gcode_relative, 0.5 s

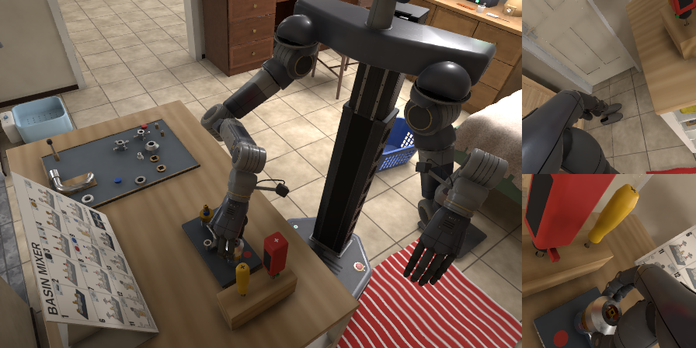R 556 -33 931, -1 -1 -100, 97 26 -1, 43, tips 15 17 124, 24 75 125, 6 75 125, -10 43 56, -22 42 51. L 346 351 1016, 0 0 -100, -100 0 0, 96, tips 15 12 123, 21 -106 124, 4 -106 125, -13 -107 122, -28 -104 102. Base. Camera 937 320 1693, -58 -43 -70, -62 78 4

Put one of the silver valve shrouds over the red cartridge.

T1 G91 G1 X0.6 Y0.1 Z-23.0 A0.1 B-0.3 C0.0 S27.9
